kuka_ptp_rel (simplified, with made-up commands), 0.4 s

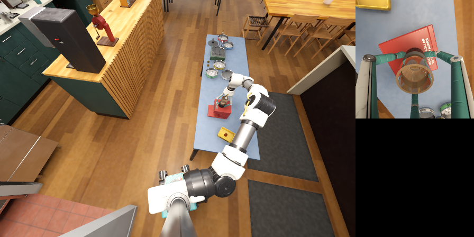R joints -53 140 -6 60 -20 59 135, 598 -555 160, 0 0 -100, 95 31 0, 53, tips 0 -33 198, 28 17 199, -28 17 199. Torso joints 381. Base. Camera 59 -25 1087, 46 -9 -89, -21 -98 -1

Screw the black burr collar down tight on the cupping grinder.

PTP_REL {A1 0.08, A2 0.24, A3 -0.68, A4 0.22, A5 1.00, A6 -0.23, A7 4.19}
GRIP(38.5)
